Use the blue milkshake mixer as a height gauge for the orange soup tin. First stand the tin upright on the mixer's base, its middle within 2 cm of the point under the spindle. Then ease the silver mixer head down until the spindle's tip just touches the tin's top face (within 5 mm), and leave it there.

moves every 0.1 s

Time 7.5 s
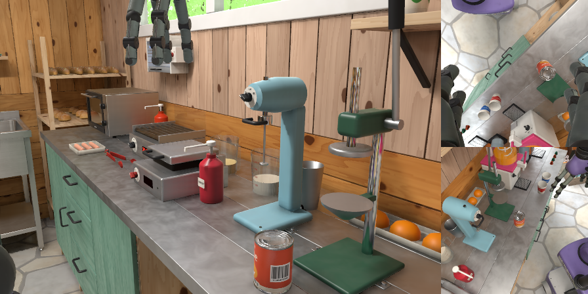C514 R478502392500600500520500598126t518426647i518574647m482574647r482426647e414483360

hold
R501504502500495500500t500506500i500494500m500494500r500506500
R503510504500487501500t500512500i500489500m500489500r500511500
R504516506500480501500t500506501i500493502m500493502r500507502
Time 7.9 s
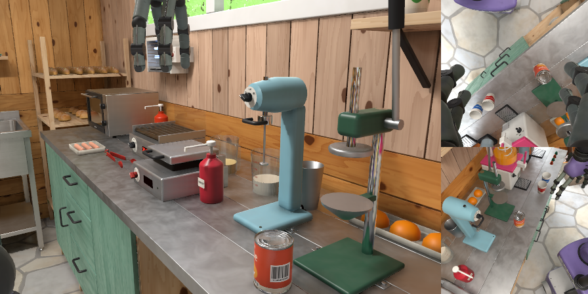C514 R479505393499600500506500600114t518435647i518565647m482565647r482435647e414483360

R505521508500476501500t500517503i500474504m500474504r500526504
R505523509500473501500t500500499i500498499m500498499r500502499
R506523510500472502500
R506522510499473502500t500495499i500507498m500507498r500493498
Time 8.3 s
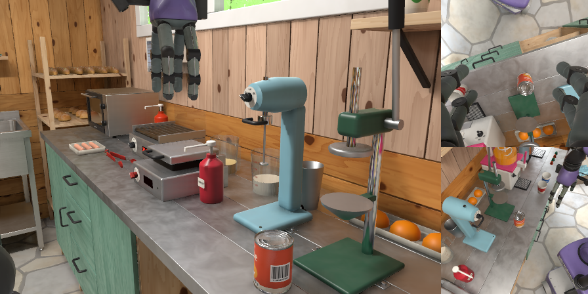C514 R481515397497600499466500594107t518437647i518560648m482560648r482440648e415483361

R506522509499473502500t500514502i500479501m500479501r500521501
R505523509499473503500t500501500i500502499m500502499r500498499
R505523509498473503500i500507498m500507498r500493498
R506522510497473502500t500493498
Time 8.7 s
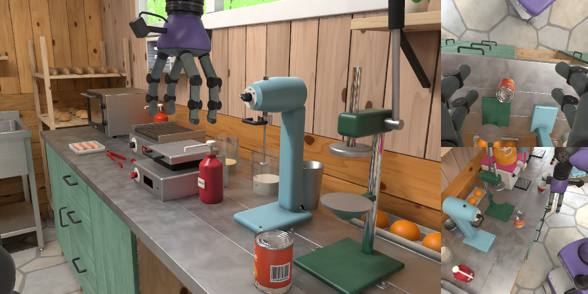C514 R483525401494600494431500572104t518439647i518559647m482559647r482441647e418483362

R506522510497473502500
R505523510496473503500
R505523510496473503500
R506522510495474502500
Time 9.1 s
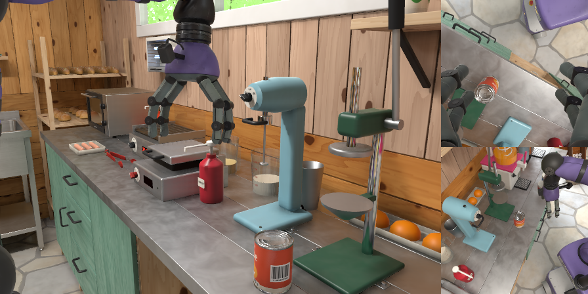C514 R486535405494599486408500538107t518438647i518562646m482562646r482438646e422483366

R505522509494474501500
R505523510493474501500
R505523510492474501500
R505523510492474500500
